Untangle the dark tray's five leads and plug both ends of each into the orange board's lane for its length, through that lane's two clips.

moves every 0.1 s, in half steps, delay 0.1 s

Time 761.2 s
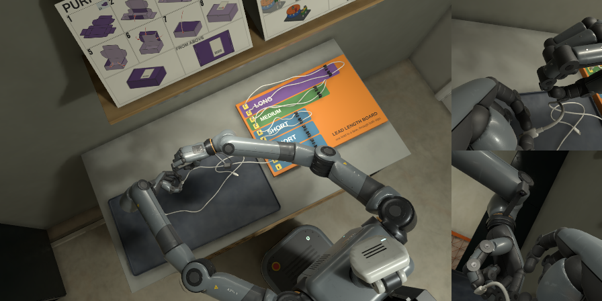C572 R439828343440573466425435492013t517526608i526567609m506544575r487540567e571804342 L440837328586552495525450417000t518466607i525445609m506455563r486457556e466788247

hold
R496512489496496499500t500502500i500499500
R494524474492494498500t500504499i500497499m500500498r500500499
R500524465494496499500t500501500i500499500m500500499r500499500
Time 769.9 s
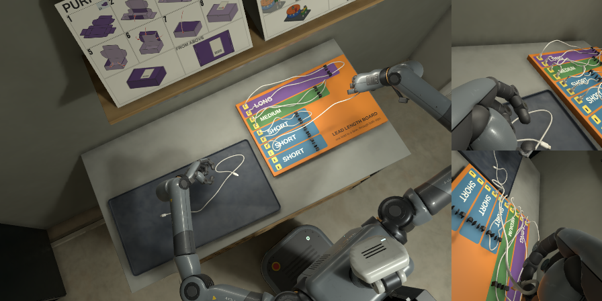C572 R612818419495594533401499489000t515538608i525554609m506545564r486543557e673752331 L472842340578562494511477403011t517473607i526435609m506456575r487460567e464795236

R465570440490500498500 L525504508506504501500
R422544420488498497500 L508502502
R396522418486498497500
R386508426486500497500 L498500500500500500500
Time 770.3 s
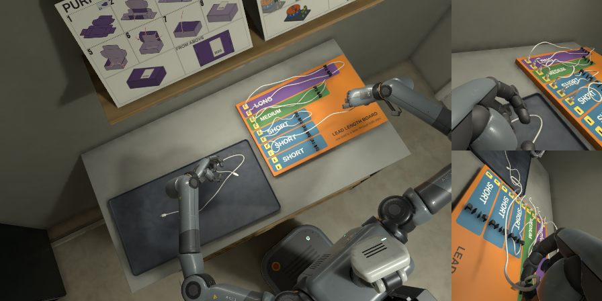C572 R607834408496596526401499489000t515538608i525554609m506545564r486543557e673752332 L478844343576564494507482402011t517473607i526435609m506456575r487460567e465797236

R385504432486500499500 L498500500
R386504436486500499500 L500500500
R385506438486500499500
R387510440488498499500
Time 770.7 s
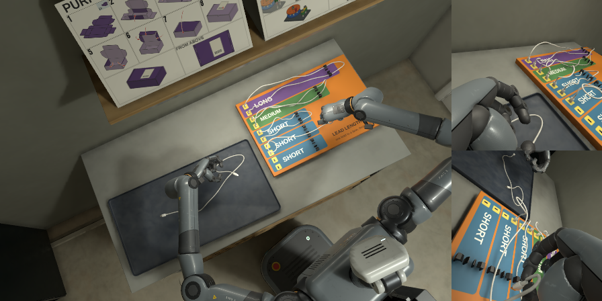C572 R581836393498599516401500489000t515538608i525554609m506545564r486543557e669755338 L478844343576564494507482402011t517473607i526435609m506456575r487460567e465797236

R396514445490500500500
R403518450492500500500e454536549
R406522455492500500500e445534549
R408524456492500500500e438538547
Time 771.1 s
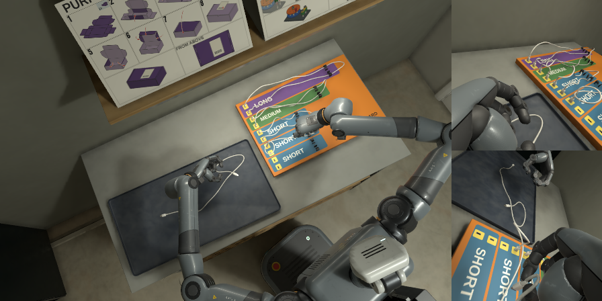C572 R558839380499600507401500488000t515538608i525554609m506545564r486543557e660763350 L478844343576564494508482402011t517473607i526435609m506456575r487460567e465797236

R407526457494500501500e435540542
R411528460494500501500
R429532469494500501500
R449538482
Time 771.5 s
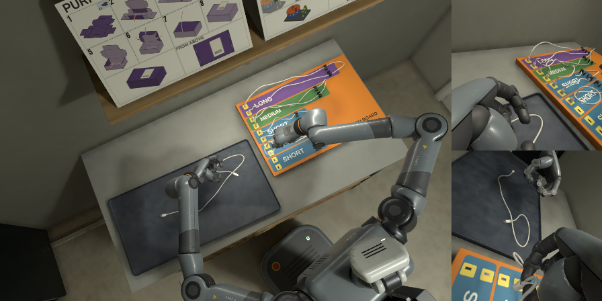C572 R540844372500600502401500488000t515538608i525553609m506545564r486543557e645772359 L478844343576564494508482402011t517473607i526435609m506456575r487460567e465797236

R469544493t505516490i499489494
R483548502t505512493
R490546506i499489494
R495528505t505512493i499489493
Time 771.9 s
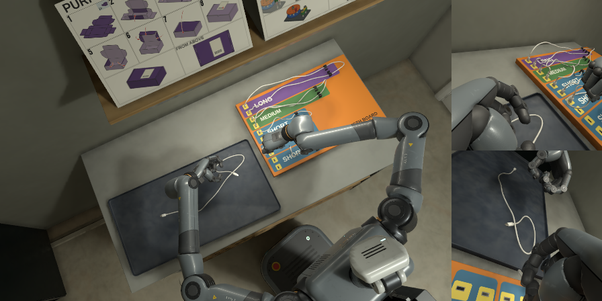C572 R529854369500600499401500488000t514543605i524548606m506545564r486543557e637779362 L478844343576564494508482402011t517473607i526435609m506456575r487460567e465797236

R500508502500500500500t506514493i499488493
hold
Rt506515492
R500500500t506516491i499488491
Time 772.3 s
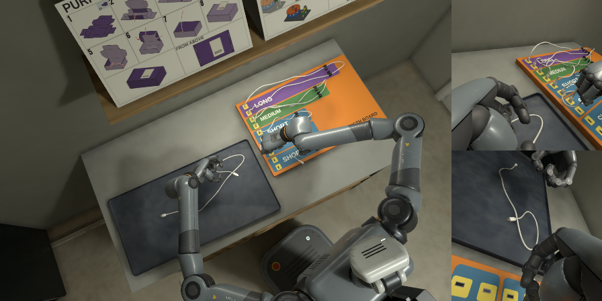C572 R528858369500600499401500488000t514543606i524546606m506545564r486543557e636781363 L478844343576564494508482402011t517473607i526435609m506456575r487460567e465797236

hold
hold
Rt507512494
hold
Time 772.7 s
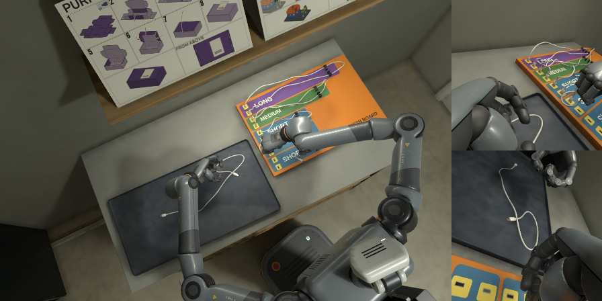C572 R528858369500600499401500488000t513549604i524542604m506545564r486543557e636781363 L478844343576564494508482402011t517473607i526435609m506456575r487460567e465797236

Ri499491494
hold
Rt506511493
Rt507511493
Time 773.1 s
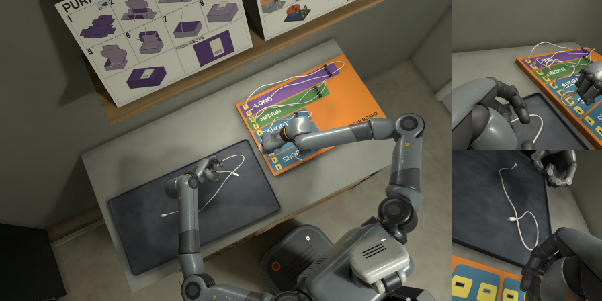C572 R528858369500600499401500488000t514550605i523541604m506545564r486543557e636781363 L478844343576564494508482402011t517473607i526435609m506456575r487460567e465797236

hold
hold
hold
hold
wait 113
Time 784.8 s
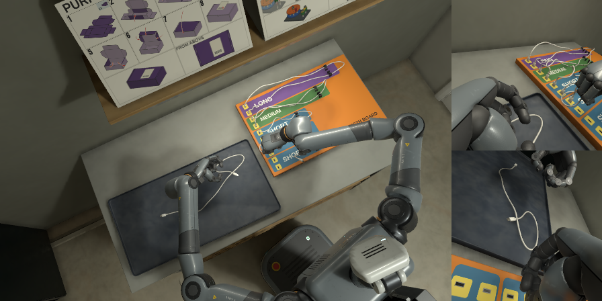C572 R528858369500600499401500488000t514550605i523541604m506545564r486543557e636781363 L478844343576564494508482402011t517473607i526435609m506456575r487460567e465797236

hold
hold
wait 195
R505472495
R510446492i499493494
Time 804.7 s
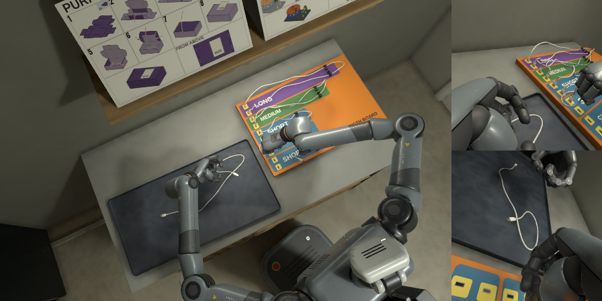C572 R528858369500600499401500488000t514550605i523541604m506545564r486543557e636781363 L478844343576564494508482402011t517473607i526435609m506456575r487460567e465797236

R515438497500506500500t505504497i500499498m500499502r500499502
R519444505500516500500t503491501i501512503m500500506r500497506
R519464509498534501500t503481504i502520505m500499510r500499506
R514484511495554503500t503481504i502519505m500500509r500498507
